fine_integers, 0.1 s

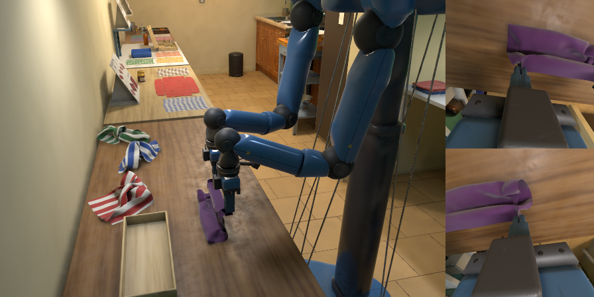R 441 -67 891, 0 0 -100, -1 -100 0, 2. L 441 131 895, -1 0 -100, 0 -100 0, 2. Base. Camera 647 1065 1540, -18 -89 -42, -98 21 -2
44092,-6696,89114,31394,-197,-69,202,44087,13125,89547,31384,-72,-178,209,0,0,0

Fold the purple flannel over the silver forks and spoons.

45833,-6772,89228,31383,-183,-532,343,46121,13158,89674,31413,-71,-563,344,-12,-2,3
